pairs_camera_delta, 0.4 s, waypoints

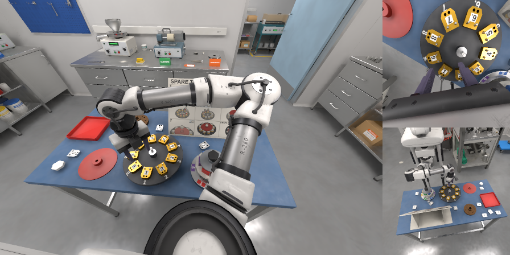R -198 95 492, -1 70 72, 72 -49 48, 58. Base. Head 8 46. Camera 554, 0 -70 -72

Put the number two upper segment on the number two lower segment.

position x=+133 y=-43 z=+43 rotation rx=-0.2 ry=+4.0 rz=+3.5 | base forward=+0 left=+0 turn_left=+0.0
